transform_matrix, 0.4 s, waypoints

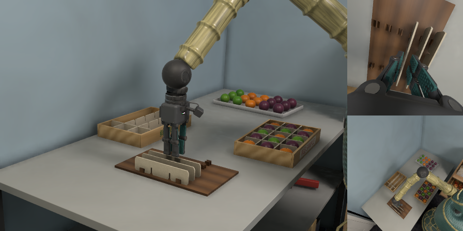R 675 136 859, 0 0 -100, 22 97 0, 20. Base. Camera 255 1309 1321, 33 -90 -28, -94 -35 3
matrix: -0.975 0.224 -0.001 0.675 0.224 0.975 0.000 0.136 0.001 0.000 -1.000 0.859; gripper: 0.020
base: 0.000 0.000 0.000

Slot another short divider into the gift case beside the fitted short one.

matrix: -0.975 0.224 0.000 0.675 0.224 0.975 0.001 0.136 0.000 0.000 -1.000 0.829
